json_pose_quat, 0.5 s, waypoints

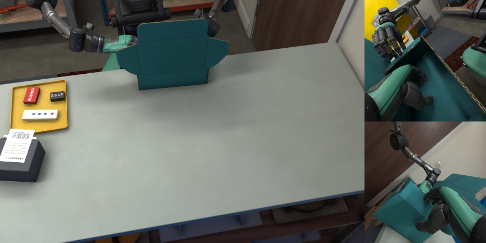R 516 -58 889, 26 57 -78, 1 80 60, 61, tips 15 10 124, 22 87 126, 4 84 125, -12 85 121, -28 86 109. L 523 74 819, 2 3 -100, 12 99 3, 41, tips 15 -19 125, 21 -76 126, 4 -74 125, -13 -75 122, -28 -77 109. Base. Camera 1480 -145 1885, -55 14 -82, 23 97 1
{"right": {"position": [0.516, -0.058, 0.889], "rotation": [0.125, 0.049, 0.941, 0.311], "gripper": 0.061, "thumb": [0.015, 0.010, 0.124], "index": [0.022, 0.087, 0.126], "middle": [0.004, 0.084, 0.125], "ring": [-0.012, 0.085, 0.121], "little": [-0.028, 0.086, 0.109]}, "left": {"position": [0.523, 0.074, 0.819], "rotation": [0.007, 0.060, 0.998, 0.014], "gripper": 0.041, "thumb": [0.015, -0.019, 0.125], "index": [0.021, -0.076, 0.126], "middle": [0.004, -0.074, 0.125], "ring": [-0.013, -0.075, 0.122], "little": [-0.028, -0.077, 0.109]}, "base": [0.000, 0.000, 0.000]}

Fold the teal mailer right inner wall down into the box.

{"right": {"position": [0.536, -0.049, 0.871], "rotation": [0.221, 0.025, 0.960, 0.168], "gripper": 0.044, "thumb": [0.015, 0.018, 0.124], "index": [0.020, 0.087, 0.126], "middle": [0.004, 0.082, 0.124], "ring": [-0.012, 0.082, 0.121], "little": [-0.028, 0.083, 0.109]}, "left": {"position": [0.523, 0.076, 0.808], "rotation": [0.007, 0.059, 0.998, 0.026], "gripper": 0.044, "index": [0.021, -0.082, 0.127], "little": [-0.028, -0.076, 0.109]}}
